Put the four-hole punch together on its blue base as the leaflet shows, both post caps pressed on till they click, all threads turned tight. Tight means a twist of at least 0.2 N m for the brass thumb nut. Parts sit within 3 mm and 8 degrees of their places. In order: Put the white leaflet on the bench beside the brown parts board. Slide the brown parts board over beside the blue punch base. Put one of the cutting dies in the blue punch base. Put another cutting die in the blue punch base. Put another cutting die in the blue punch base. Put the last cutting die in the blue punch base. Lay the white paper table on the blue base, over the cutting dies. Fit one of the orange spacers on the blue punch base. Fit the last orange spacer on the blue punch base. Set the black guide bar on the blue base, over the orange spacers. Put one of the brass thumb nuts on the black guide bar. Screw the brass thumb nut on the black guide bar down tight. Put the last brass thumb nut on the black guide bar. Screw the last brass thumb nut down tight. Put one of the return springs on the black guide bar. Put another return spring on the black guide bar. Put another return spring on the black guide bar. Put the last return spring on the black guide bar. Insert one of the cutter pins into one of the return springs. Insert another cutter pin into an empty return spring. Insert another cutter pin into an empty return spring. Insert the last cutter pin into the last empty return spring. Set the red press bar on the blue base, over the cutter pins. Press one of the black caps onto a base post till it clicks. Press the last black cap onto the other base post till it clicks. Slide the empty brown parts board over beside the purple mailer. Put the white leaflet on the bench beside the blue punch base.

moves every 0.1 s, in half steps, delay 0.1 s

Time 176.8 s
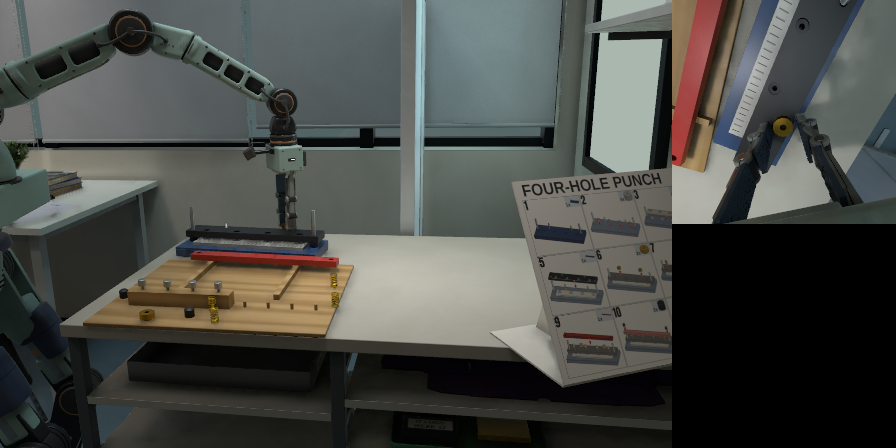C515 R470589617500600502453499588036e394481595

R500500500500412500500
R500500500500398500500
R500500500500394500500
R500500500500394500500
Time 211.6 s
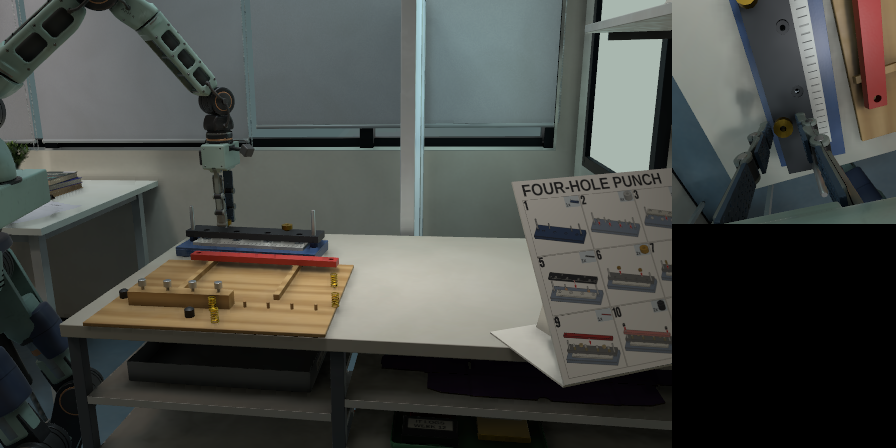C515 R431588626501600501486502401036e380458586

R500500500499390498500e519514460
R500500500499392498500
R500500500500392500500
R500500500500392500500
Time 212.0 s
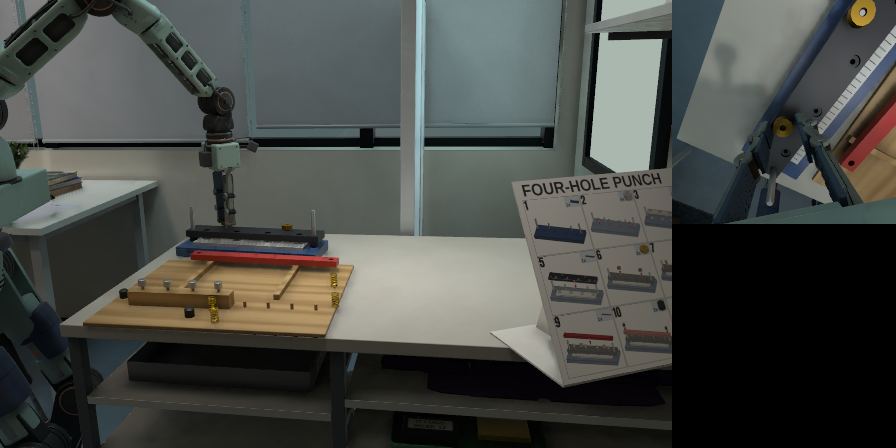C515 R431588626502600502556501417036e384461578

R500502500500392500500
R500502500498390501500
R500500500499392498500e517526466
R500500500499390498500
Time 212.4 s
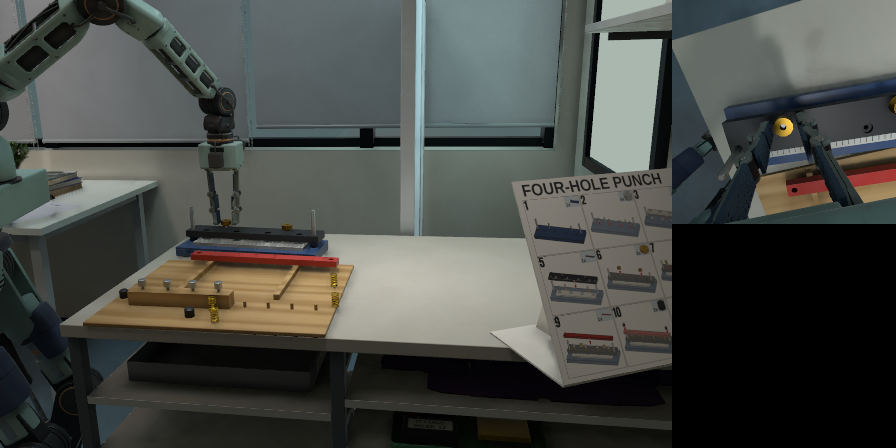C515 R431588626501600502599500484036e388465571

R499500498500390500500
R500502500500392500500
R500502500500390500500
R498500501500392500500e515530473
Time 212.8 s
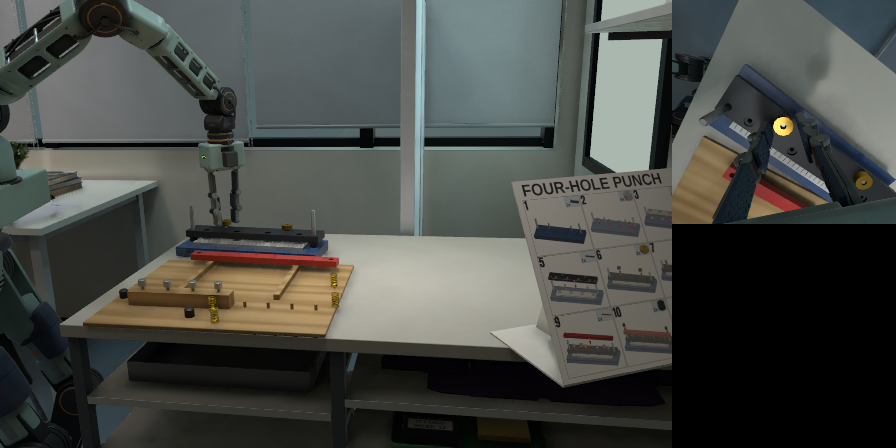C515 R432588626500600502578499562036e391471563

R500500500499390498500
R500500500499390498500
R499500503500392500500e511530479
R500502500500408500500
